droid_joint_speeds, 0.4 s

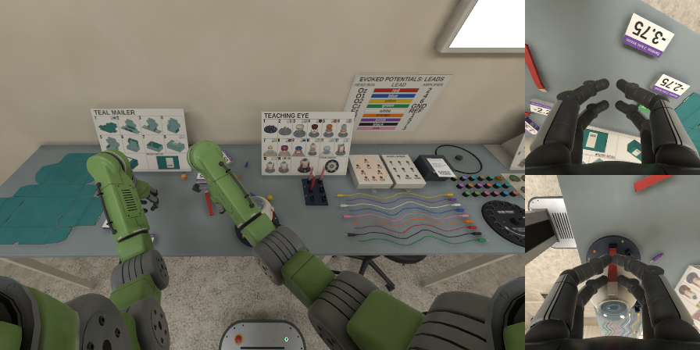R joints -40 31 24 57 98 163 142, 496 112 156, -1 -17 -99, 100 1 -1, 0, tips 19 -7 146, 18 6 146, -18 14 147, -18 -14 147. L joints 28 12 30 74 126 141 28, 520 431 126, 12 4 -99, -35 94 0, 9, tips 18 12 147, 18 -13 147, -18 -13 147, -18 12 147. Torso joints 810. Base. Head 0 50. Camera 111 3 792, 64 0 -77, 0 -100 0

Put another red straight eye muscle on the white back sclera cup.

[0.01, 0.03, -0.11, 0.06, 0.07, -0.07, 0.06, 1.00, 0.000, 0.000, 0.000, 0.000, 0.000, 0.000, 0.000, 0.000, 0.000, 0.000, 0.000, 0.000, 0.00, 0.00, 0.00, 0.00, 0.00, 0.00, 0.00, 0.93, 0.000, 0.000, 0.000, 0.000, 0.000, 0.000, 0.000, 0.000, 0.000, 0.000, 0.000, 0.000, 0.000, 0.000, 0.000, 0.000, 0.00, 0.00]
